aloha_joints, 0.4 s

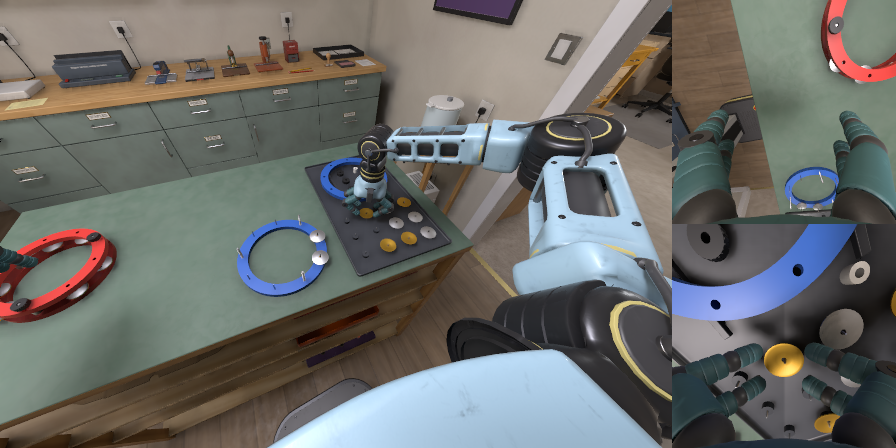R joints 104 59 -117 95 -84 74 -22, 494 -319 16, 0 0 -100, -57 -82 0, 36, tips 19 -26 110, 19 26 110, -19 26 110, -19 -26 110. L joints 125 70 -107 104 -75 102 22, 437 342 199, 0 0 -100, 98 -21 0, 112, tips 19 66 131, 19 -66 131, -19 -66 131, -19 66 131. Torso joints 680. Base. Head -26 49. Camera 123 -34 497, 59 -29 -76, -44 -90 0
[2.175, 1.221, -1.871, 1.815, -1.310, 1.783, 0.375, 1.00, 0.019, 0.066, 0.131, 0.019, -0.066, 0.131, -0.019, -0.066, 0.131, -0.019, 0.066, 0.131, 1.823, 1.027, -2.050, 1.657, -1.461, 1.300, -0.378, 0.32, 0.019, -0.026, 0.110, 0.019, 0.026, 0.110, -0.019, 0.026, 0.110, -0.019, -0.026, 0.110, 0.680, 0.000, 0.000, 0.000, -0.460, 0.856]

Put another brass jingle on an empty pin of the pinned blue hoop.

[2.175, 1.221, -1.871, 1.815, -1.310, 1.783, 0.376, 1.00, 0.019, 0.066, 0.131, 0.019, -0.066, 0.131, -0.019, -0.066, 0.131, -0.019, 0.066, 0.131, 1.796, 1.022, -2.056, 1.651, -1.475, 1.270, -0.375, 0.32, 0.019, -0.026, 0.110, 0.019, 0.026, 0.110, -0.019, 0.026, 0.110, -0.019, -0.025, 0.110, 0.680, 0.000, 0.000, 0.000, -0.459, 0.856]
